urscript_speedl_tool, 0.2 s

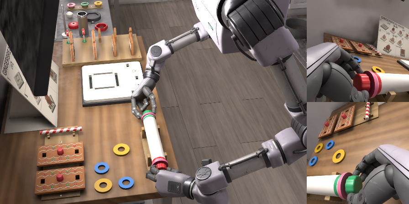R -21 1009 1239, 34 47 -82, -91 39 -15, 31, tips 14 24 124, 23 70 125, 5 69 125, -12 42 57, -27 39 52. L 27 1009 955, -22 50 84, 97 18 15, 31, tips 15 -24 124, 23 -70 125, 5 -70 125, -12 -42 56, -28 -39 51. Base. Camera 1926, 0 61 79, 100 0 0

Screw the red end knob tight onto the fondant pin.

speedl(in_tool([0.001, 0.006, -0.004, 0.68, 0.02, 1.12]), a=5) # right
rq_move(212) # right
set_thumb([0.000, 0.000, 0.000]) # right
set_index([0.000, 0.000, 0.000]) # right
set_middle([0.000, 0.000, 0.000]) # right
set_ring([-0.001, 0.008, -0.007]) # right
set_little([-0.002, 0.008, -0.007]) # right
speedl(in_tool([-0.003, 0.008, 0.003, 0.66, -0.01, 1.13]), a=5) # left
rq_move(212) # left
set_thumb([0.000, 0.000, 0.000]) # left
set_index([0.000, 0.000, 0.000]) # left
set_middle([0.000, 0.000, 0.000]) # left
set_ring([-0.001, -0.005, 0.000]) # left
set_little([-0.001, -0.005, -0.004]) # left
set_base([0.000, 0.000, 0.00])
